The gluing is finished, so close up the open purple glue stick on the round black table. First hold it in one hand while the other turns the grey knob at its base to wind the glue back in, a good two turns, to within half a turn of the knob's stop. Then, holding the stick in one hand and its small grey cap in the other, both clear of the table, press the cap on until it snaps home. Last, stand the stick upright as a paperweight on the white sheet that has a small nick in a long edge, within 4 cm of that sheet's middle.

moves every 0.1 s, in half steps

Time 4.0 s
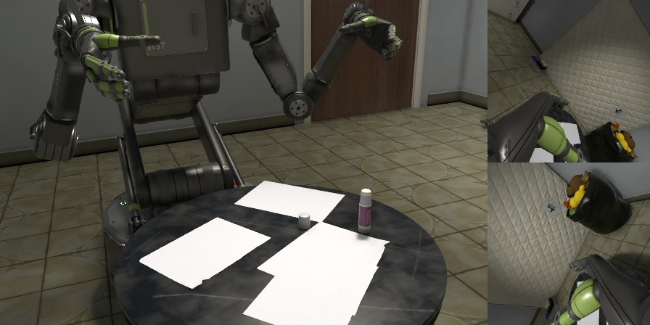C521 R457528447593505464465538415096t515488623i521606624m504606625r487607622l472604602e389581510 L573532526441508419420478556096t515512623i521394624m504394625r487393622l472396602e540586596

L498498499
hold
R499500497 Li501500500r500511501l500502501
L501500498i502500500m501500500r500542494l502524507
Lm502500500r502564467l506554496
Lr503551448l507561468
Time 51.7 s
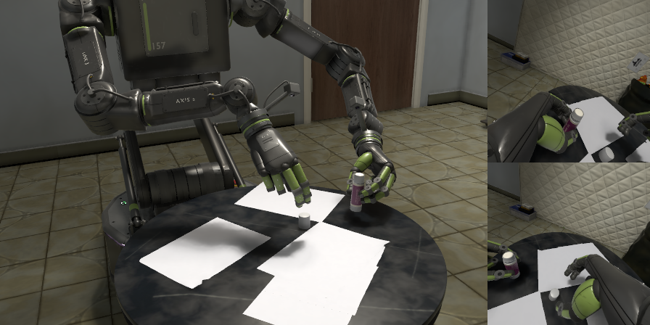C521 R524600463530595509527500404051t515514624i524579626m506580625r490540566l479539559e425558489 L558604470436547440432500573015t515469624i522439625m505438625r490458556l478459551e573558588

R507540504t500504500i499498500m500499500 L497456503499500497500
R508534503t500512499i499494499m500495499r500500498l500500499 L497458508499498496500
R509530505t500505500i500497500m500498500r499500500l500500501 L495460509500498494500
R509526505t501512498i500493499m500494499r500500498l500500499e513502506 L497460509500498494500
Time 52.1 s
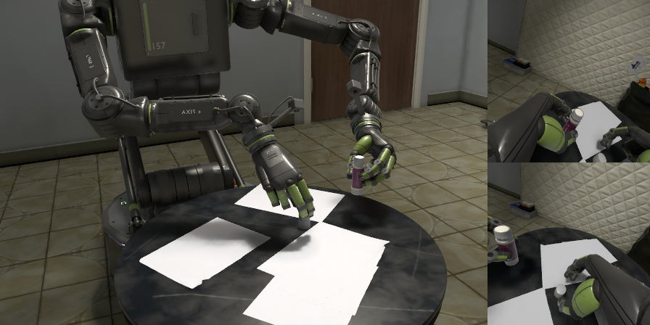C521 R526608463530595509527500404039t515522624i524575625m506577625r490540565l479539559e427561492 L558595472439549438430504572015t515469624i522439625m505438625r490458556l478459551e581540585

R506524502t500495501i500502501m500500501r500500501l500500501e511494499 L495460509500498494500
R504518501i500503500e509492499 L496458507500498494500
R504510501e507494498 L496466505499498496500
Rm500501500
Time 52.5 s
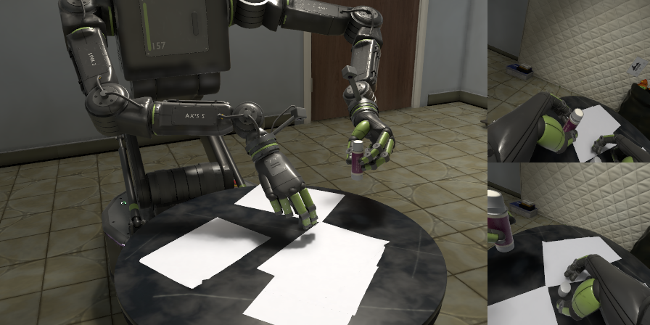C521 R527612464530595509527500404044t515518625i524577625m506576625r490540566l479539560e429560492 L558588473442551436429506570015t515469624i522439625m505438625r490458556l478459551e584532586

hold
hold
Rt500513500i500488500m500488500 Lt502468485r500499500l500499500
hold
Rt500512500i500488500m500488500
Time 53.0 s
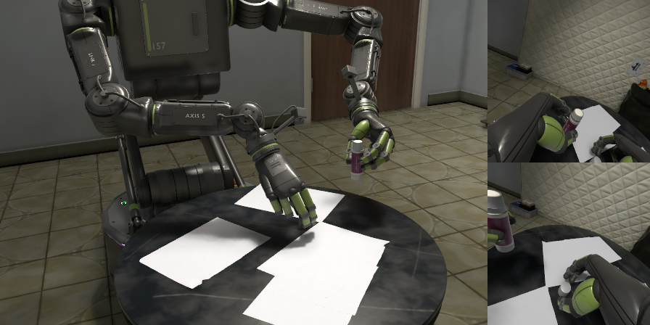C521 R527612464530595509527500404028t515526625i524569625m506568626r490540566l479539560e429560492 L558588473442551437429506570015t514469623i522439625m505438625r490457556l478458551e584532586

hold
Rt500503499i500499500m500498500
Rt501514495i499494498m500494497r500500498l500500498
Rt502524491i498489496m499490495r500500497l501500497
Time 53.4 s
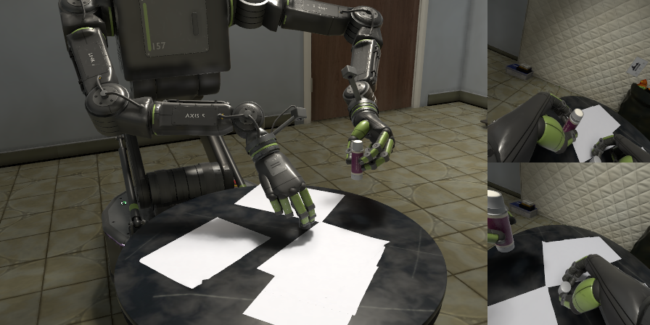C521 R527612464530595509527500404018t515531624i524565625m506564625r490540566l479539559e429560492 L558588473441551437429506570015t514468623i522439625m505437625r490457556l478458551e584532586

Rt502521492
Ri498488497m499490496r500500497l501501497
Rt503520493r500500497
Ri499488496m500489496l501500498
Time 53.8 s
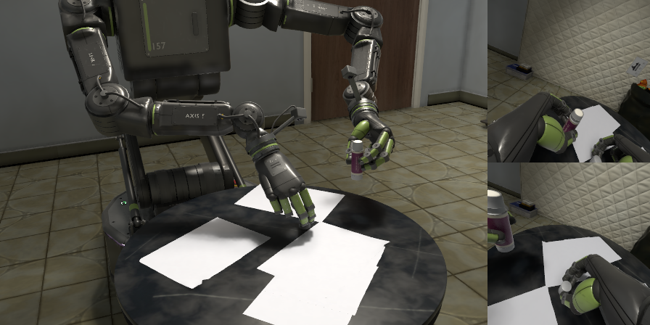C521 R527612464530595509527500404016t515533624i523564626m505563625r490540562l479540555e429560492 L558588473441551437429506570015t514468623i522439625m505437625r490457556l478458551e584532586

R499474502t502520493m500490496r500500497l500500498 Lt501468486
R500428500499498502500t502518494i499489496m500491496l500500498
R500398500494490506500t502516495i498491497m500492497r500501497l500500498
R501396503485478512500t502515495l500501498e502444467
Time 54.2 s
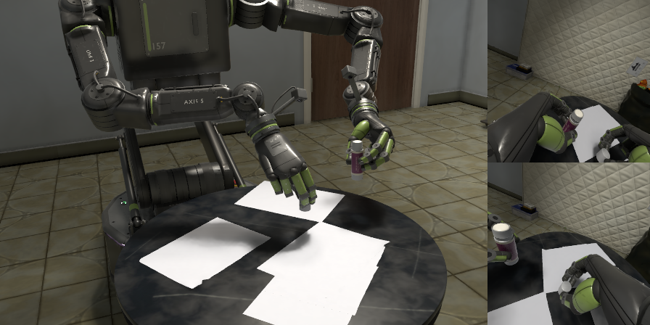C521 R527602463529595508528499404016t515532624i524564625m506563625r490540559l479540553e429555489 L558588473441551437429506570015t513469623i522439625m505437625r490457556l478458551e584532586

R501400503478468516500m500493497e505436466
R501404503477462520500t502514496i499492498r499501499e507436471
R503406503477462520500l500501499e508434475 L479496493500504500500
R503406503475462519500 L447496482500510500500
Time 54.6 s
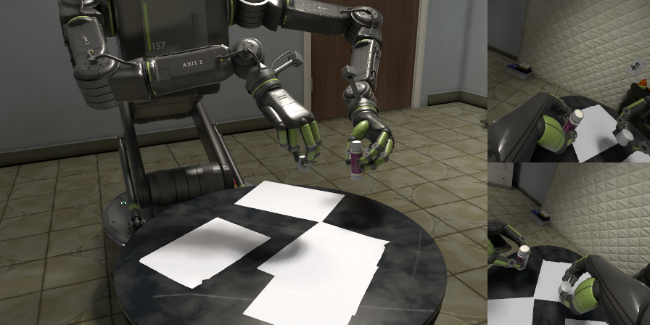C521 R527578464514599496555489417017t515532624i524564625m506562625r490541557l478541552e430541482 L556588473441551437430506571015t513469623i522439625m505437625r490457556l478458551e583532585

R503412505477462520500r500501499l500501499 L422496474501514498500
R502422507477464518500t502514496m500494498 L417496471501516498500
R504452512478466516500t502513496r500502499 L419496471498516499500
R506494519480468517500 L416496472498516499500
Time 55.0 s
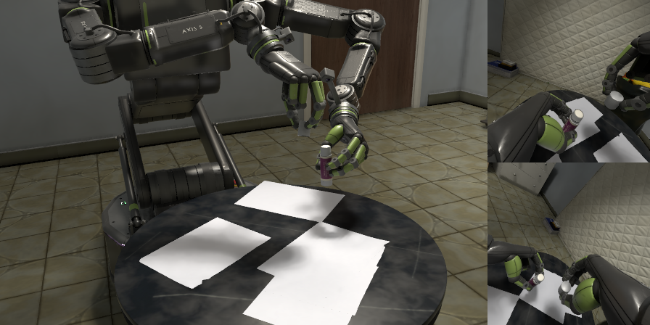C521 R528563464503598480577485438017t515532624i524564625m506562625r490542556l478542551e431529479 L539588467434551444439507579015t513469624i522439625m505437625r490457556l478458551e582534575

R507516517485476514500t501512497i498493498m500495498 L437498481500512500500
R501512509492488506500 L470496490
hold
R497498501i499493498
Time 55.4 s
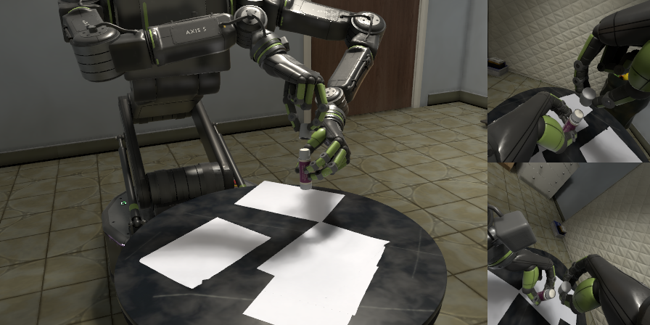C521 R529565467500596474585486449017t515531624i523564625m506562625r490543556l478542551e432529479 L530588464431551448443506582015t513469624i522439625m505437625r490457556l478458551e581535569

hold
Rt501511497
Rt501510497i499494498m500496498
L499496502t504468486m500517491
hold
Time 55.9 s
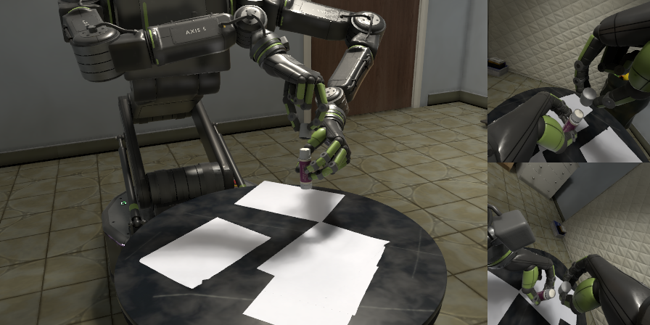C521 R529565466500596474585486449017t515531624i523564625m506562625r490543556l478542551e432529479 L530588464431551448443506582015t513469624i522439625m505437625r490457556l478458551e581535569

Rt501512496i499493498m500495498
Rt502515496i499492498m500494498
Rt502516495
Rt502517494i499491497m500493497
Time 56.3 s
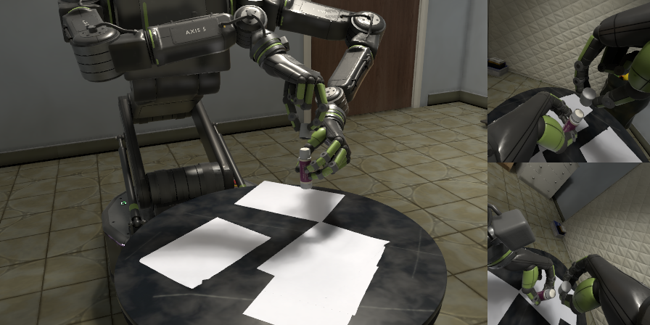C521 R529565466500596474585486448017t515532624i523564625m506563625r490543556l478542551e432529479 L530588464431551448443506582015t514469624i522439625m504438625r490457556l478458551e581534569

R498508506505500497500t502516495
R499518510510500495500t502514495
R499522510511498493500 L500498500
R497520509511498493500
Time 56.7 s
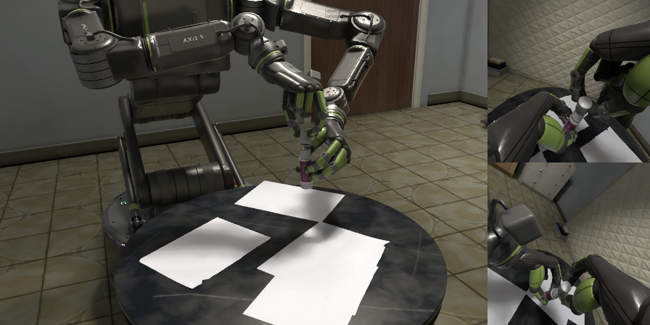C521 R529570468503598480584487448017t515531624i524564625m506562625r490543556l478542551e430533480 L531588464431551448443506582015t514469624i522439625m504438625r490457556l478458551e581535569

R497514503t502518494i499490497m499492497
R497508495503500497500t502520493m499491496
R497506491t502521493i498489496
R494504492503500499500e495496496
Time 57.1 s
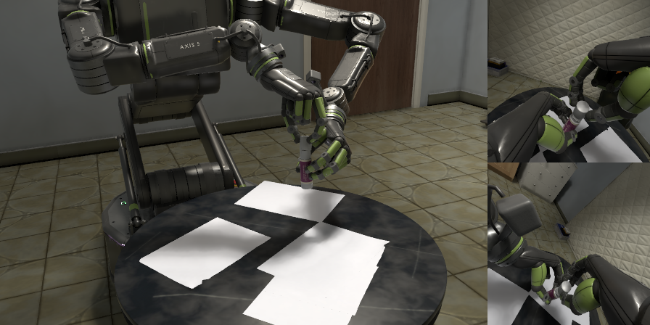C521 R528572468505598483584486448016t515532624i524563625m506562625r490543556l478542551e429535480 L531588464431551448443506582015t514469624i522439625m504438624r490457556l478458551e581535569

R495502490513500498500
R496498486527500494500t503520493
R494496485534500492500
R494498487537500491500
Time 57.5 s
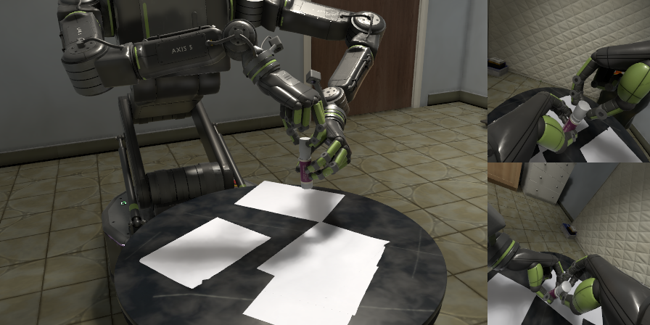C521 R528572466509600500584493446016t515532624i524564625m506562625r490543556l478542551e426535479 L531588464431551448443506582015t514469624i522439625m504438624r490457556l478458551e581535569

R496500488535502490500
R496502488532502492500
R497504495519500494500
R497508501
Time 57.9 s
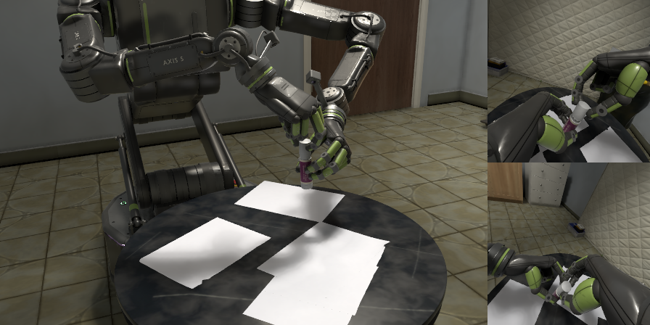C521 R528573465515596523584500445016t515532624i524564625m506562625r490543556l478542551e425538479 L531588464431551448443506582015t514469624i522439625m504438624r490457556l478458551e581535569

R499504502500500500500
R499500502
hold
hold
Rt503524491i498486496m500489495
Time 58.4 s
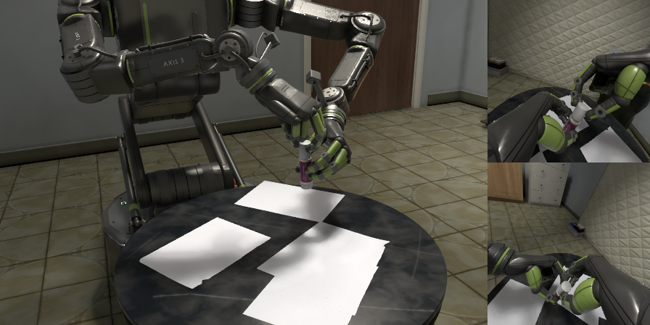C521 R528574465514596523584500445016t515532624i524564625m506562625r490543556l478542551e425539479 L531588464431551448443506582015t514469624i522439625m504438624r490457556l478458551e581535569

Rt504532486i497482494m500485493
hold
R497506501t504533485i497481493m500484493
R497514501 Lt502468486m501516493
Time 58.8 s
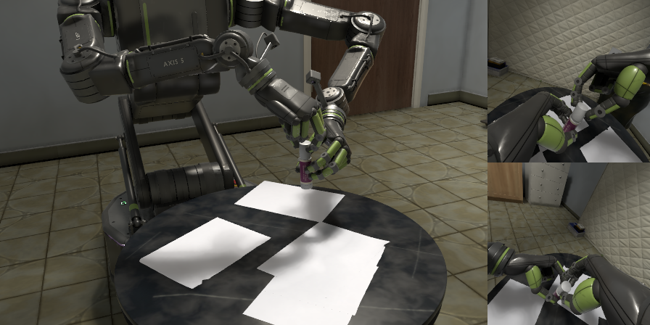C521 R528574465515596523584500445016t515532624i523563625m506562625r490543556l478542551e425539480 L531588464431551448443506582015t514469624i522439625m504438624r490457556l478458551e581535569

R497518501
R497520501 L498492499
R497524501
R497526501
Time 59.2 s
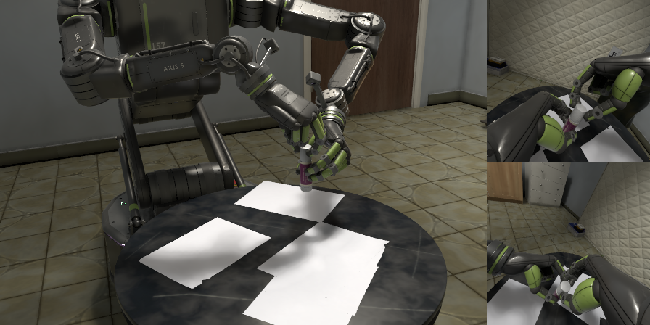C521 R528577465515596522584499445015t515532624i523563625m507561624r490543556l478542551e425540480 L531589464431551448443506582016t513469623i522439625m506437625r490457556l478458551e581535569

R496528501
R495530503
R495530503
R493530502t503534484i498483494m498485493 Lt510467486
